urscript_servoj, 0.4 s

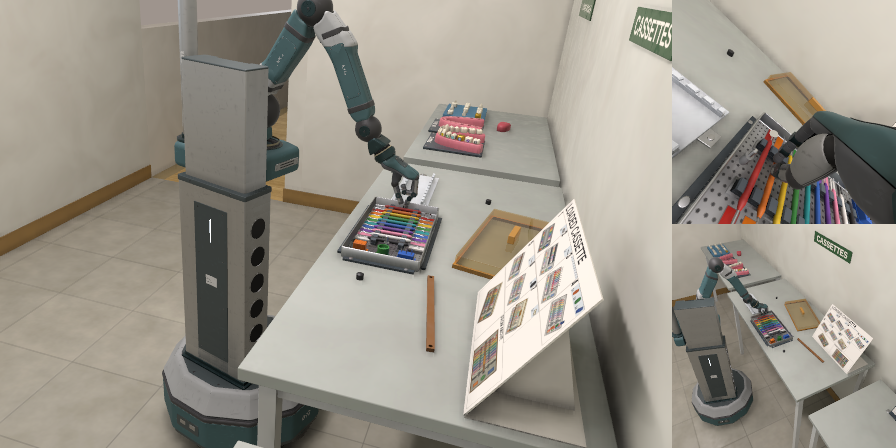R joints 77 21 134 -16 0, 179 -453 56, 2 -7 -100, 22 -97 7, 0, tips 14 38 123, 18 54 126, 6 44 72. Torso joints 616. Base. Camera -1241 -1104 656, 78 48 -41, 55 -83 7
servoj([1.3456, 0.3722, 2.3343, -0.2776, 0.0026])
rq_move(255)
set_thumb([0.014, 0.038, 0.123])
set_index([0.018, 0.054, 0.126])
set_middle([0.006, 0.044, 0.072])
set_torso([0.616])
set_base([0.000, 0.000, 0.0000])

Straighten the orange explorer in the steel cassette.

servoj([1.3592, 0.3731, 2.3322, -0.2760, -0.0009])
set_thumb([0.015, 0.037, 0.124])
set_index([0.017, 0.052, 0.125])
set_middle([0.006, 0.044, 0.074])
set_base([0.000, 0.000, -0.0002])
